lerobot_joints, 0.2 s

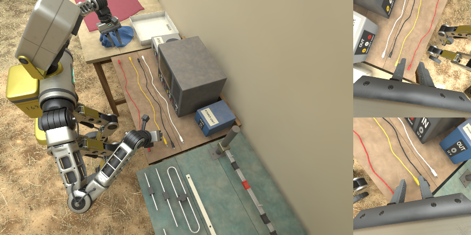R joints -1 60 10 130 -108 78 -43, 403 -285 884, 50 34 -80, 86 -32 40, 32. L joints 52 74 -19 130 -73 104 -21, 323 268 1000, 16 -26 -95, -96 -27 -9, 32. Torso joints 327. Base. Camera 315 -667 1732, 22 46 -86, 95 -31 7
{"right_j1.pos": -0.8, "right_j2.pos": 60.5, "right_j3.pos": 9.7, "right_j4.pos": 130.0, "right_j5.pos": -108.1, "right_j6.pos": 77.7, "right_j7.pos": -42.7, "right_grip.pos": 29, "left_j1.pos": 51.9, "left_j2.pos": 74.3, "left_j3.pos": -19.2, "left_j4.pos": 129.9, "left_j5.pos": -73.4, "left_j6.pos": 103.8, "left_j7.pos": -20.7, "left_grip.pos": 29, "t1.pos": 326.8, "forward.pos": 0.0, "left.pos": 0.0, "turn_left.pos": 0.0}

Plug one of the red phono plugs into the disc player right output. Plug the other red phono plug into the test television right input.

{"right_j1.pos": 16.1, "right_j2.pos": 62.7, "right_j3.pos": -7.3, "right_j4.pos": 127.0, "right_j5.pos": -111.6, "right_j6.pos": 83.2, "right_j7.pos": -39.2, "right_grip.pos": 22, "left_j1.pos": 50.8, "left_j2.pos": 74.5, "left_j3.pos": -22.7, "left_j4.pos": 131.2, "left_j5.pos": -77.9, "left_j6.pos": 105.8, "left_j7.pos": -23.0, "left_grip.pos": 22, "t1.pos": 328.0, "forward.pos": 0.0, "left.pos": -0.1, "turn_left.pos": 0.0}
